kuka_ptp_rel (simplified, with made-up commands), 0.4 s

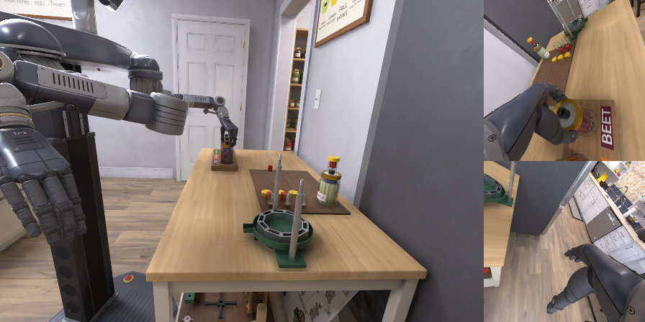R joints -11 78 84 131 -47 -107 -92, 321 -397 209, 0 0 -100, 96 -30 0, 96, tips 15 -12 123, 21 106 124, 4 106 125, -13 107 122, -28 104 102. L joints 105 80 -90 74 117 -75 -75, 333 547 142, 0 0 -100, -79 62 0, 65, tips 15 -7 124, 24 -87 125, 7 -88 125, -10 -40 65, -21 -39 59. Torso joints 593. Base. Camera 661 -646 406, -19 94 -28, 98 21 5

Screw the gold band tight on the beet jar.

R: PTP_REL {A1 -0.25, A2 -0.04, A3 0.04, A4 -0.02, A5 0.04, A6 0.20, A7 0.18}
L: PTP_REL {A1 -10.17, A2 0.55, A3 0.60, A4 -13.06, A5 1.72, A6 -15.84, A7 -23.24}
L: GRIP(48.1)
L: SET_thumb({thumb_x 1.1, thumb_y -19.8, thumb_z -7.0})
L: SET_index({index_x -1.1, index_y 13.1, index_z -2.5})
L: SET_middle({middle_x -0.2, middle_y 13.0, middle_z -3.3})
L: SET_ring({ring_x 0.0, ring_y 0.1, ring_z -2.6})
L: SET_little({little_x 0.8, little_y -0.6, little_z -2.3})
